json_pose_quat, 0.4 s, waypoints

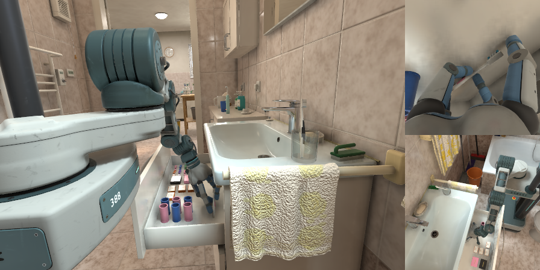R 348 512 532, 44 -13 -89, 87 -16 46, 6, tips 0 -12 157, 97 0 156, 0 13 157, -97 0 156. Camera 300 -293 995, 2 97 -22, 100 -3 -5
{"arm": {"position": [0.348, 0.512, 0.532], "rotation": [0.198, 0.751, 0.616, 0.133], "gripper": 0.006, "thumb": [0.000, -0.012, 0.157], "index": [0.097, 0.000, 0.156], "middle": [0.000, 0.013, 0.157], "ring": [-0.097, 0.000, 0.156]}}

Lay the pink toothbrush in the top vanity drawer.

{"arm": {"position": [0.343, 0.512, 0.541], "rotation": [0.199, 0.751, 0.616, 0.135], "gripper": 0.021, "thumb": [0.000, -0.023, 0.156], "index": [0.105, 0.000, 0.152], "middle": [0.000, 0.023, 0.157], "ring": [-0.105, 0.000, 0.152]}}
